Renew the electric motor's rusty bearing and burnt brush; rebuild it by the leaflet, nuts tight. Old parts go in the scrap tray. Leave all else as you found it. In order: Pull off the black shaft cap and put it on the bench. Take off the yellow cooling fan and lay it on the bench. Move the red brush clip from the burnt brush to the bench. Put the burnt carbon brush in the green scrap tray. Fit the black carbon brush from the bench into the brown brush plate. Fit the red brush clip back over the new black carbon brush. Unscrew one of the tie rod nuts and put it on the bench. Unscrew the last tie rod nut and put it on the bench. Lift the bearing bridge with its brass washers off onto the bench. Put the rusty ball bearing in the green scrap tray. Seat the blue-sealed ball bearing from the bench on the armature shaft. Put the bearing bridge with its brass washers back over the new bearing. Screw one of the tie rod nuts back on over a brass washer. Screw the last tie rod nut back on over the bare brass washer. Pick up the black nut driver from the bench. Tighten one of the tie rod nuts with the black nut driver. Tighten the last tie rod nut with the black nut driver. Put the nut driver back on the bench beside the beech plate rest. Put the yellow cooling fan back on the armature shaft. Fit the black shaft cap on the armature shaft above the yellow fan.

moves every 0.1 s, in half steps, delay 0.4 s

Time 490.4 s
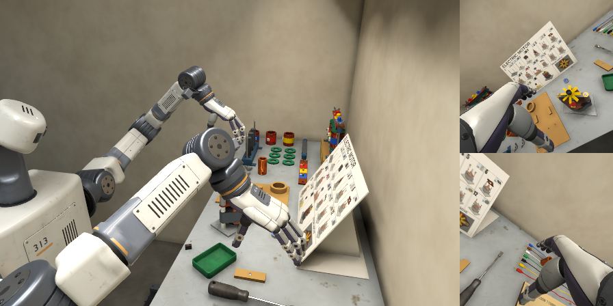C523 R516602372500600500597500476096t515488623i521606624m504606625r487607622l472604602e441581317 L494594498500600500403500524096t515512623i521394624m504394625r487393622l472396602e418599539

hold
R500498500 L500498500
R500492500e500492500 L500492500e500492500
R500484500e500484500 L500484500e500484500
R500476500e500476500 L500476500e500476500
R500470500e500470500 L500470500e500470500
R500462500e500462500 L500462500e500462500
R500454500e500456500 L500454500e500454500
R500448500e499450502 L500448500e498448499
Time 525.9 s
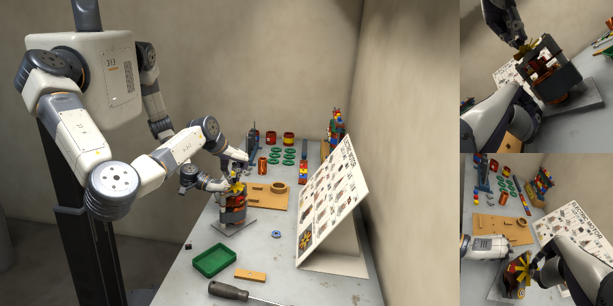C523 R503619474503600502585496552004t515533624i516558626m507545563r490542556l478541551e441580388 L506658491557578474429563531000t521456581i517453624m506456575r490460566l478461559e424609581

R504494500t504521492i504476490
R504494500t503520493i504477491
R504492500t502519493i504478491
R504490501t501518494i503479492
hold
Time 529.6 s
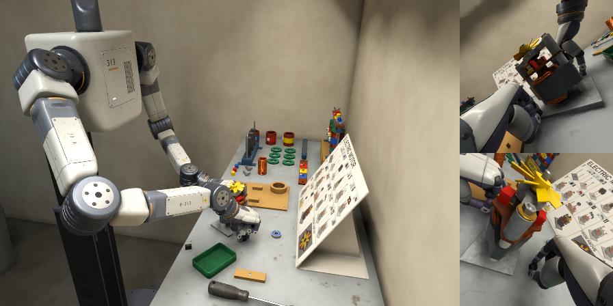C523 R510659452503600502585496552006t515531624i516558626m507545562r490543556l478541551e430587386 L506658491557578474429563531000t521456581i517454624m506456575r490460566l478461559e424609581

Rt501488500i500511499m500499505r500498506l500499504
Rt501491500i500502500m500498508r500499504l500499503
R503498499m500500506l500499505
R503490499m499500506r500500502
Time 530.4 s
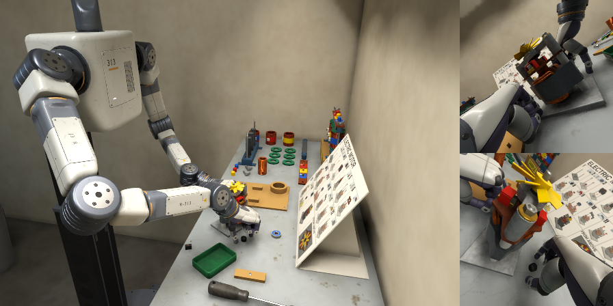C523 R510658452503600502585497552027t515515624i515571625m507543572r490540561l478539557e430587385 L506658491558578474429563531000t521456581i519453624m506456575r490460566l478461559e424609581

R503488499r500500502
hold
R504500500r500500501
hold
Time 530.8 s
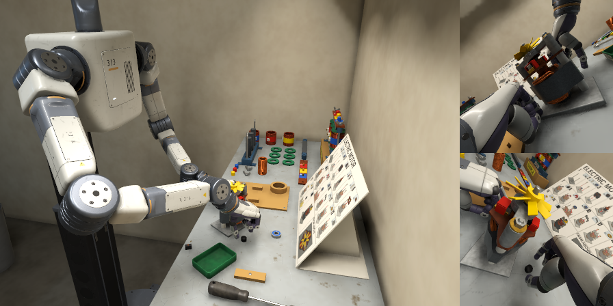C523 R510653452503600502585496552021t515522625i515571626m506543574r490540564l478539559e430585384 L506658491558578474429563531000t521456581i519453624m506456575r490460566l478461559e424609581

hold
hold
Rt499497501i499505501
Rt499486502i499516502
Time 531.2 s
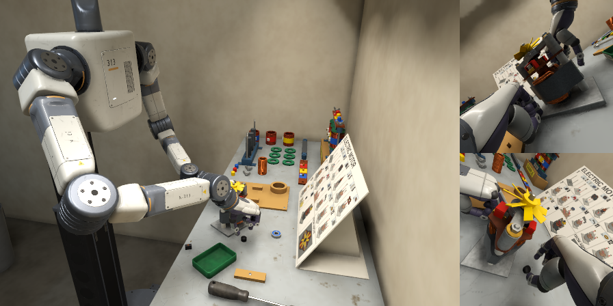C523 R510652452503600502585497552019t515523624i515571626m506543574r490540566l478539559e430585383 L506658491558578474429563531000t521456581i519453624m506456575r490460566l478461559e424609581

Rt500474501i500527500
Rt501470498i501528497
Rt501478497
hold
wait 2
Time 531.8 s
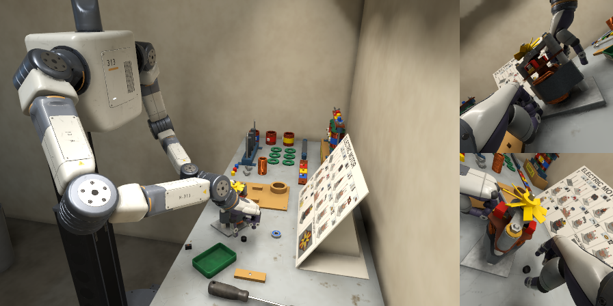C523 R510652452503600502585496552049t515504626i514593627m506543574r490540566l478539559e430585383 L506658491558578474429563531000t521456581i519453624m506456575r490460566l478461559e424609581

R502488501t500505501i500495501
R502472501t500511501i500489501
R504452500t500514501i500487501
R503438503t500512497i500487494
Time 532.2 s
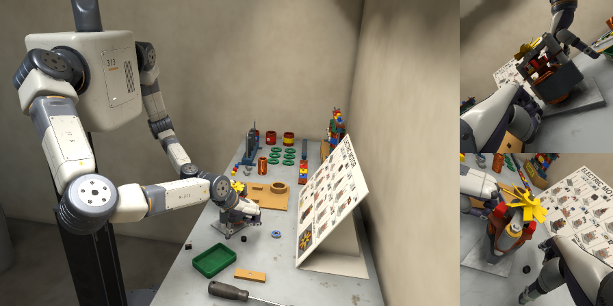C523 R510652452503600502585496552071t516488623i515605624m506543574r490540566l478539559e430585383 L506658491558578474429563531000t521456581i519453624m506456575r490460566l478461559e424609581

R501420509497498501500t499511492i499487487
R497408518496498500500t500513483i501488483e522466487
R492408538496498500500t500510485i501490488
R488420555496498500500t501511490i502490495
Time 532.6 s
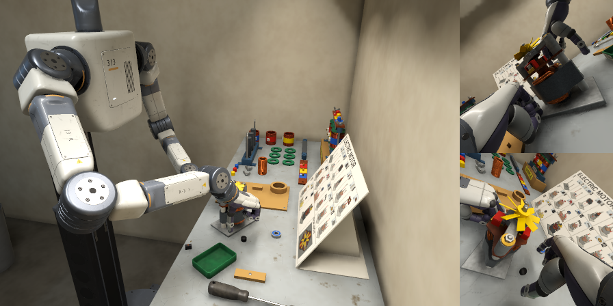C523 R510643453503600502585496552049t516503624i515590624m506543574r490540566l478539559e430582381 L506658491558578474429563531000t521456581i519453624m506456575r490460566l478461559e424609581

R483446568495496502500t500502499i500501500
R483468573495496502500t500504499i500497499m500500499r500500499l501501499
R483486566496496500500t500504499i500497500m501500500r500500501l501500500
R488494553t500501498
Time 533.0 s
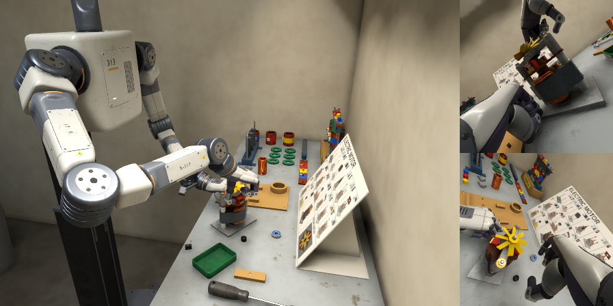C523 R507625459503600499585498553028t516517608i516575608m506543574r490540566l478539559e435577381 L506658491558578474429563531000t521456581i519453624m506456575r490460566l478461559e424609581

R493504529t501502499i500499500m500500501r500500501l500500501
R497514514499500502500t500502499i500497498m500500499r500500499l500501500
Rt500503500i500500499m499500500r500500499l500500501
R504508500t500501500i501497500m500500499l500500499
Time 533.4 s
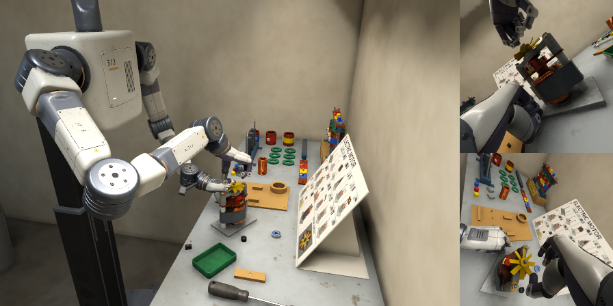C523 R504620472504600496583499555021t516521607i517571608m507543574r490540566l479539559e442579388 L506658491558578474429563531000t521456581i519453624m506456575r490460566l478461559e424609581

Ri500501501m500500501l501500500
hold
Rl500500501
hold
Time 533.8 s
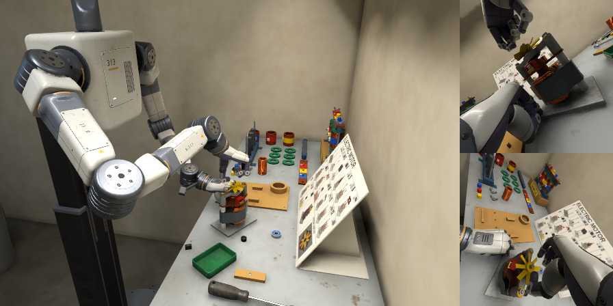C523 R503621474503600496583500555018t516523606i517569607m506543574r490540566l479539559e442580390 L506658491558578474429563531000t521456581i519453624m506456575r490460566l478461559e424609581

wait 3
R505510498
R505516498
R503522497
R503522499
R504520500
R504516500
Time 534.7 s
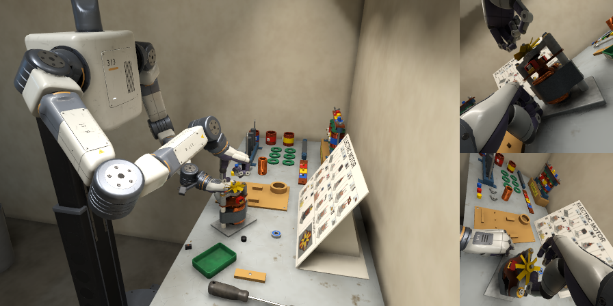C523 R503622474503600496584500555019t517523606i517570608m506543575r490540566l478539560e442580390 L506658491558578474429563531000t521456581i519453624m506456575r490460566l478461559e424609581

hold
hold
hold
Rt501505500i501495500
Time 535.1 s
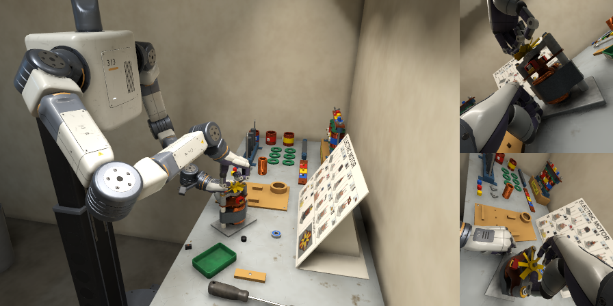C523 R503626474503600496583500555019t517523606i517570608m506543575r490540566l478539560e441582390 L506658491558578474429563531000t521456581i519453624m506456575r490460566l478461559e424609581

hold
Ri500495500
Ri500495500
Rt500501500i500495500
Rt500502500i501495500
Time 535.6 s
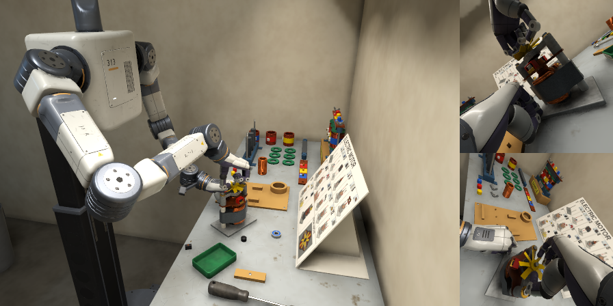C523 R503626474503600496583500555016t517525606i518568608m506543575r490540566l478539560e441582390 L506658491558578474429563531000t521456581i519453624m506456575r490460566l478461559e424609581

Rt500503500i501495500
Rt500504500i500495500
Rt500501499i500499499
Rt500503498i500497497m500500498r500500499l501500498
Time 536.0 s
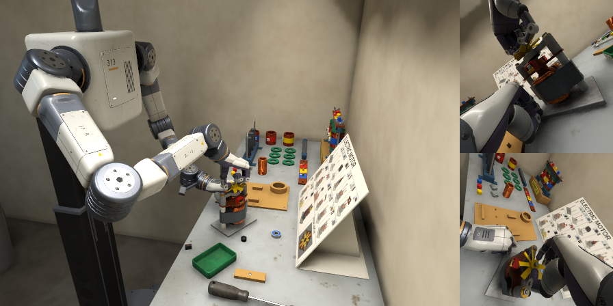C523 R503626474503600496583500555010t517528606i518562608m506543574r490540566l478539560e441582390 L506658491558578474429563531000t521456581i519453624m506456575r490460566l478461559e424609581

Rt501505497i501494496m500500497r500500497l501500497
R504504500t501505498m500500497
Rm500500497r500500497l501500497
Rm500500497r500500497
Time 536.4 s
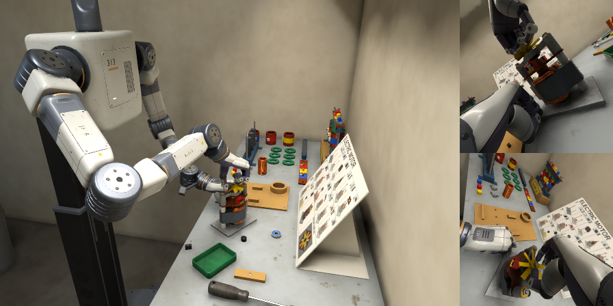C523 R503626474503600496583500555008t517529607i518560608m506543574r490540566l478539560e441582390 L506658491558578474429563531000t521456581i519453624m506456575r490460566l478461559e424609581

Rm500500497l501500498
R504502500m500500497r500500497l500500498
R504500500
R504496500m500500497r500501497l500500498
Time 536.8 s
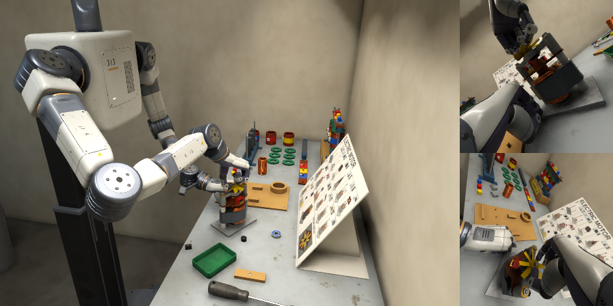C523 R503626474503600496583500555007t518530607i518561608m506543571r490540562l479539556e441582390 L506658491558578474429563531000t521456581i519453624m506456575r490460566l478461559e424609581

R504492500
R504488500m500500497l500501498
R504486500
R504486500t499505497m500501498r499501499
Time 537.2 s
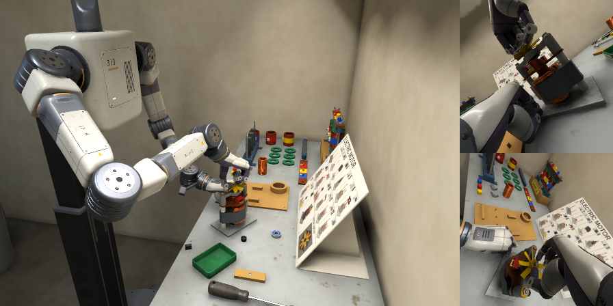C523 R503626474503600496583500555007t518530607i518561608m506543567r490540559l479539554e441582390 L506658491558578474429563531000t521456581i519453624m506456575r490460566l478461559e424609581

R504484500
R504482500m500501499r500501499l500501499e508486495
R504486500
hold
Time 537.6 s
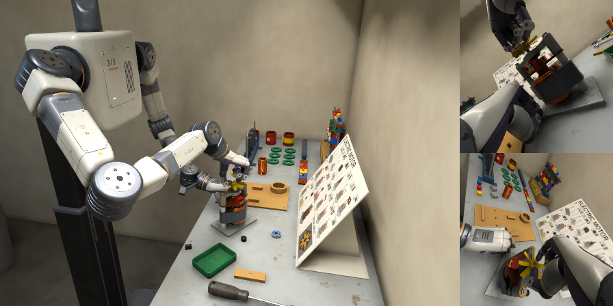C523 R503623474503600496583500555007t518530607i518561608m506543564r490541557l479540552e441581390 L506658491558578474429563531000t521456581i519453624m506456575r490460566l478461559e424609581

Rr499502499l500501500
hold
hold
R506492496
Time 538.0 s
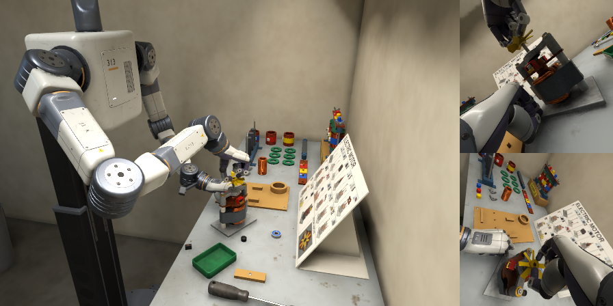C523 R503620474503600496583500555008t518530607i518561608m506545563r490542556l478541551e443579389 L506658491558578474429563531000t521456581i519453624m506456575r490460566l478461559e424609581

R511484489
R519482473
R527490457
R535494441502500501500
R542496428
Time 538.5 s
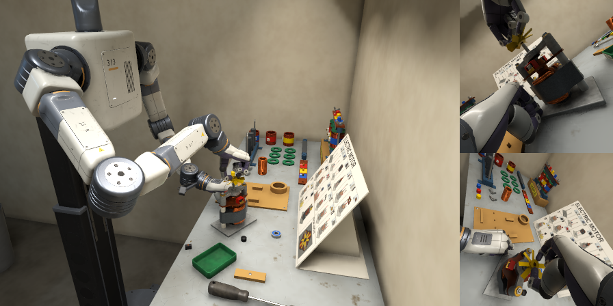C523 R504618473503600496584500555008t518530607i518561608m506545563r489543556l478542551e443578388 L506658491558578474429563531000t521456581i519453624m506456575r490460566l478461559e424609581

R548500420504500501500
R550508414503500503500
R550524414503500503500
R547540422
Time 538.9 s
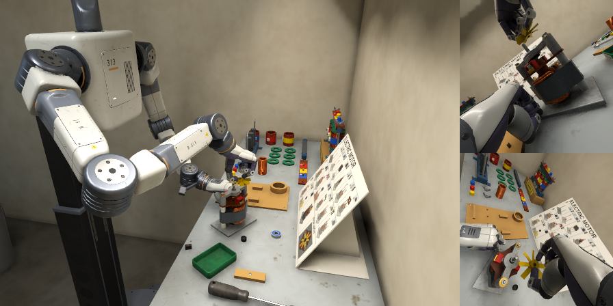C523 R510616462503600496584500555008t518530607i518561608m506545563r489543556l478542551e440574383 L506658491558578474429563531000t521456581i519453624m506456575r490460566l478461559e424609581

R539564436502500501500
R533580448502500501500
R522592464
R519596473e500524517
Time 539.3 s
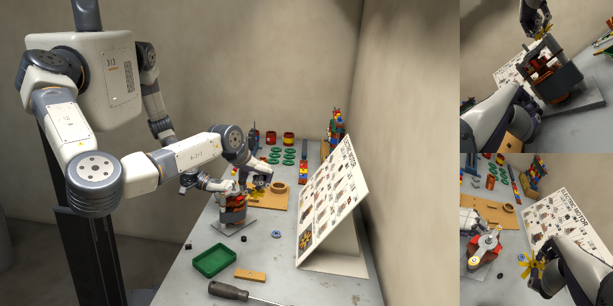C523 R519620445501600498583500555008t518530607i518561608m506545563r489543556l478542551e437571378 L506658491558578474429563531000t521456581i519453624m506456575r490460566l478461559e424609581

R513594483500500500500
R511586489502500501500
R505578493
R505568498
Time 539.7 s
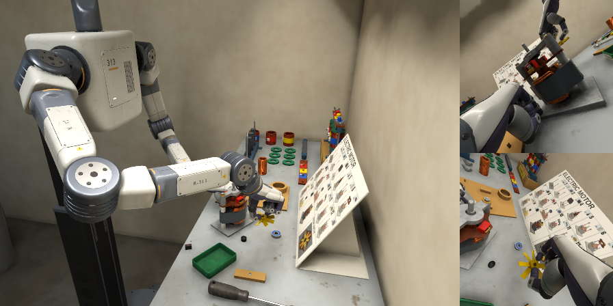C523 R524638437500600499583500555008t517530607i518561608m506545563r489543556l478542551e436575380 L506658491558578474429563531000t521456581i519453624m506456575r490460566l478461559e424609581

R503556499
R504546500
R503536499
R502526501
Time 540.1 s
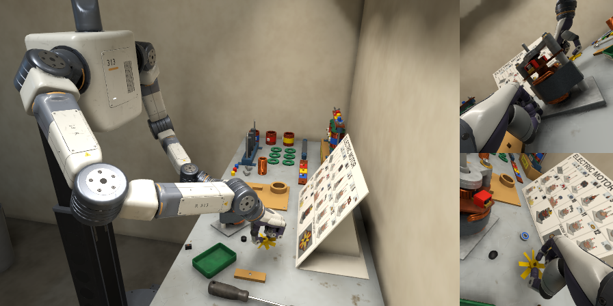C523 R524653435500600500583500555008t517530607i518561608m506545563r489543556l478542551e436580385 L506658491558578474429563531000t521456581i519453624m506456575r490460566l478461559e424609581

R503514499
hold
R503508499
hold
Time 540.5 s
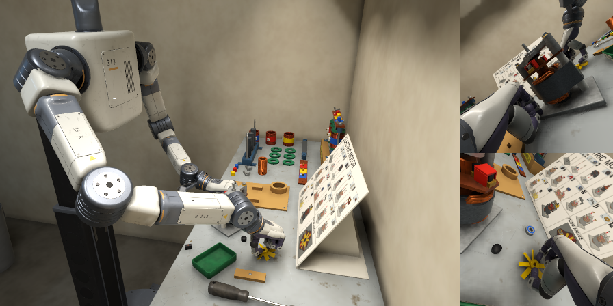C523 R524661435500600500583500555008t517530607i518561608m506545563r489543556l478542551e437583388 L506658491558578474429563531000t521456581i519453624m506456575r490460566l478461559e424609581

hold
R504502500
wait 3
Li501512494
Rt500504497i501496498
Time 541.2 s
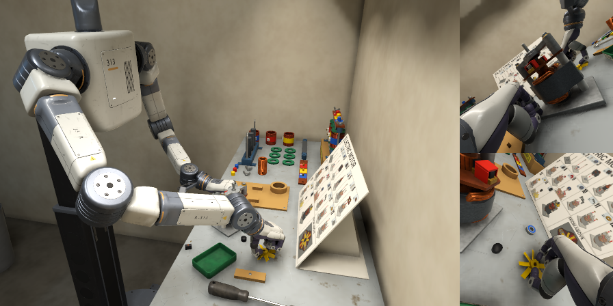C523 R525661435500600500583500555008t517531607i518561608m506545563r489543556l478542551e437583388 L506658491558578474429563531000t521456581i519453624m506456575r490460566l478461559e424609581

Rt500501499i500499499
Rt500498500i500501500 Li502511495
Rt500496501i500503500
Rt499494500i499507500m500500501
Rt499494500i499508500m500499505r500499502l500500503
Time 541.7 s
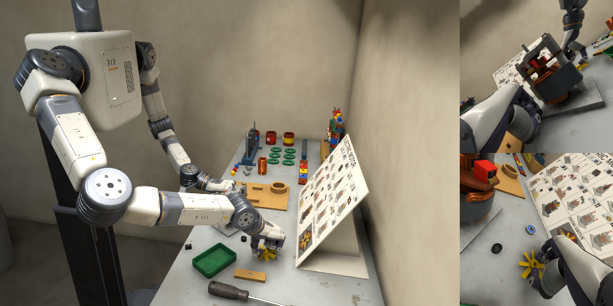C523 R525661435500600500583500555008t517531607i518562608m506545563r489543556l478542551e437583388 L506658491557578474429563531000t521456581i518454624m506456575r490460566l478461559e424609581

Rm500500506r500498506l501498505 Li502512494
Rm500500506r500498504l501497506
Rm500500506r500498506l501499503 Li502511495
R502492501m500499505r500499505l500500502
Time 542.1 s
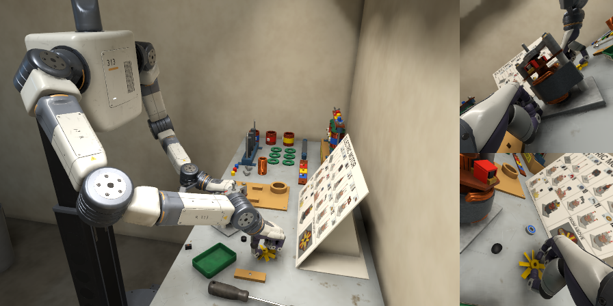C523 R525661435500600500583500555015t517526607i517566608m506545563r489543556l478542551e437583388 L506658491558578474429563531000t521456581i519453624m506456575r490460566l478461559e424609581

R500482500l500500502
R503470499m500500502l501499503
R503466497r500500501l501499502 Li500512494
R504468500 Li501514494
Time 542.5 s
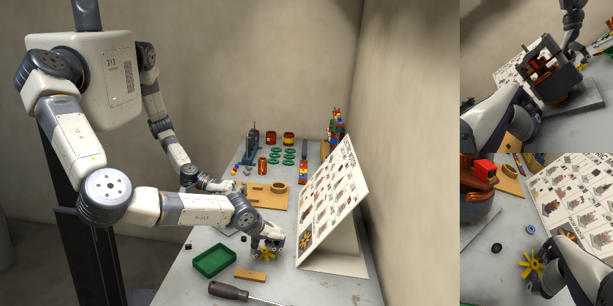C523 R525661435500600500583500555019t516523607i517570608m506544572r490540562l478540557e437583388 L506658491558578474429563531000t521456581i518454624m506456575r490460566l478461559e424609581

R503478499 Li501512495
Li503512494
R504498501
Li502510495
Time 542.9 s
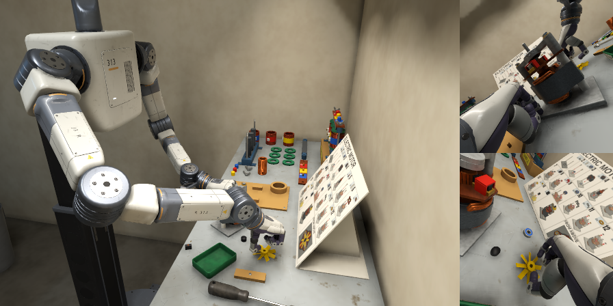C523 R525654435501600500583499555019t516523607i517570608m506544574r490540566l479539559e436581385 L506658491557578474429563531000t521456581i518454624m506456575r490460566l478461559e424609581

Li503512494
Li503513494
Rt501500501i500502502
Rt501494509i498509511
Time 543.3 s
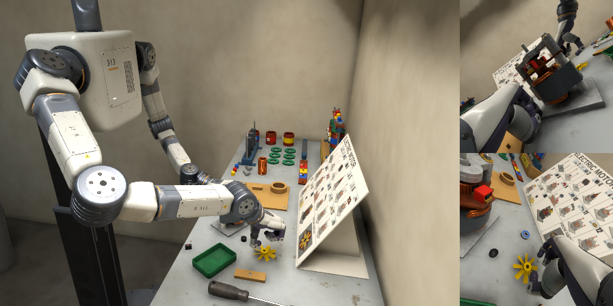C523 R524652435500600500583500555019t516523607i517570608m506544574r490540566l479539560e436580384 L506658491557578474429563531000t521456581i517454624m506456575r490460566l478461559e425609581

Rt502481516i497522516
Rt502471515i499529512
Rt499472507i501523504
Rt497484501i501513500
Rt497492498
Rt498497499
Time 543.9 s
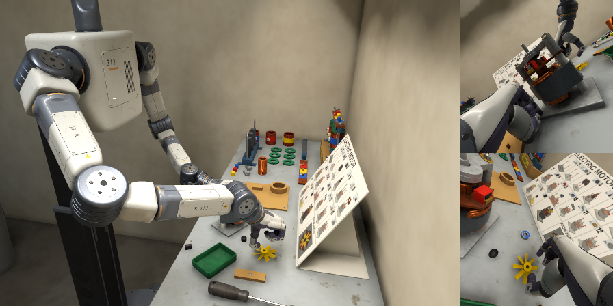C523 R524652435500600500583500555040t518511620i514587623m506544574r490540566l479539560e436580384 L506658491557578474429563531000t521456581i518454624m506456575r490460566l478461559e425609581

Rt499501500i500499500
R502492501t500517501i500489501
R502478501i500488501
R504458501498500499500t500514500i500489500
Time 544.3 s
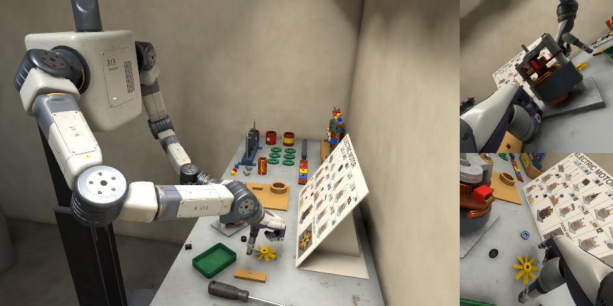C523 R524652435500600500583500555071t516489623i515605624m506544574r490540566l479539560e436580384 L506658491557578474429563531000t521456581i518454624m506456575r490460566l478461559e425609581

R504440501496500499500t500512500i500490500
R500418506495498496500t500515500i500488500
R495402513491496495500t500515500i500488500
R488388525488496491500i500489500e505458474
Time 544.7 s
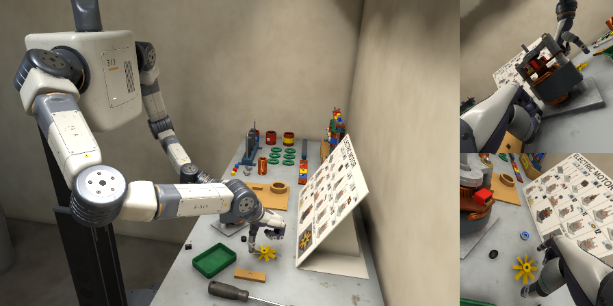C523 R524649435500600500583500555050t516503624i515593626m506544574r490540566l479539560e436579383 L506658491557578474429563531000t521456581i518455624m506456575r490460566l478461559e425609581

R478384541485496490500t500501500i500495500
R464398566480494486500t500501500i500495500
R451422590474492479500t500498500i500498500
R437456609469490475500t500504499i500494499m500500499r500500499l500500499
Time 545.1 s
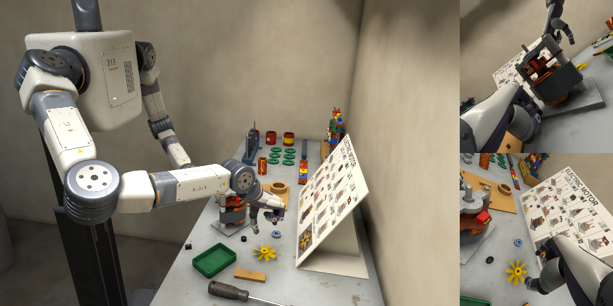C523 R523631437504600495582499557027t515519624i515579626m506544574r490540566l479539560e436572378 L506658491557578474429563531000t521456581i518455624m506456575r490460566l478461559e425609581

R432486617468490473500t500499500i500499500m499500500r501500500l501500500
R431510619469490473500t500504499i500495499m500500499l500500499
R439524610472492477500t500498500i500501500m500500501r500500501l500500501
R449540590479494481500t500503500i500496500m501500500r499500500l500501500e525546576
